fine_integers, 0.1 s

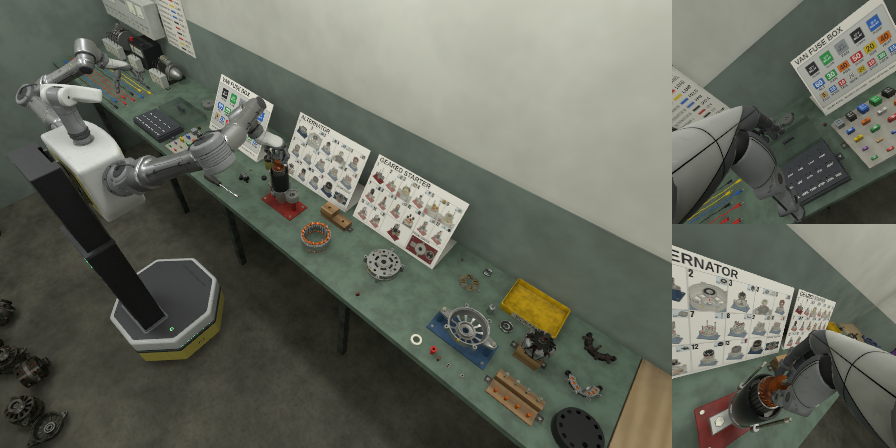R 574 -416 253, 0 -1 -100, 60 -80 1, 19, tips 16 33 134, 26 67 136, 5 69 135, -11 47 60. L 432 456 305, 0 0 -100, -100 0 0, 104, tips 9 10 133, 25 -112 135, 6 -113 135, -11 -113 131. Base. Camera -186 -1386 1254, 50 42 -76, 66 -75 2
57412,-41617,25286,29705,9818,-19,1891,1563,3276,13412,2588,6722,13568,540,6852,13521,-1087,4700,6006,43205,45641,30532,-22209,22188,-29,10370,877,990,13310,2490,-11247,13484,647,-11255,13531,-1138,-11328,13127,0,0,0

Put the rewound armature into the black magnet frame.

57405,-41611,25098,29632,9792,23,432,1763,6678,12011,2247,4753,12796,547,5085,12648,-1086,4707,6008,43148,45673,30537,-22215,22194,-45,10370,877,987,13310,2492,-11248,13484,647,-11253,13532,-1140,-11327,13128,3,20,1
